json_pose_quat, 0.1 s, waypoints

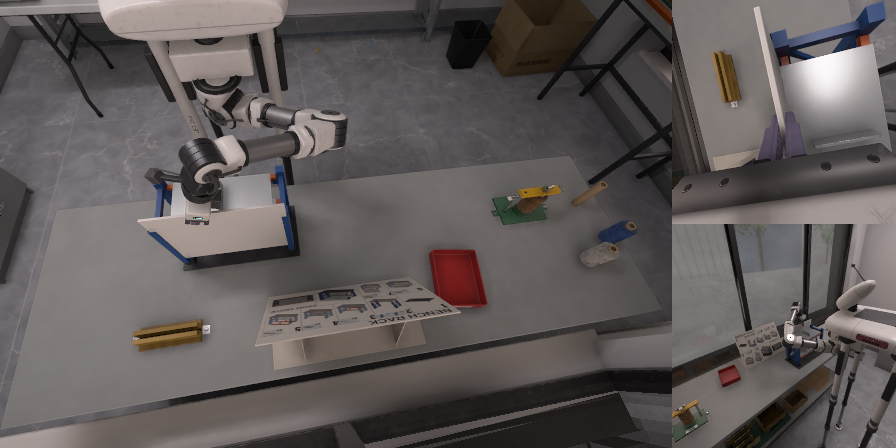R 634 -86 310, -2 -38 -93, -100 4 0, 6. Base. Camera 1021 140 981, -42 14 -90, 20 98 5
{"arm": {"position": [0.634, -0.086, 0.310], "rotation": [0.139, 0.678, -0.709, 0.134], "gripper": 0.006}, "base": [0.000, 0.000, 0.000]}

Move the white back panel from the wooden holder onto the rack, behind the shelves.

{"arm": {"position": [0.634, -0.086, 0.290], "rotation": [0.139, 0.675, -0.712, 0.135], "gripper": 0.000}, "base": [0.000, 0.001, 0.000]}
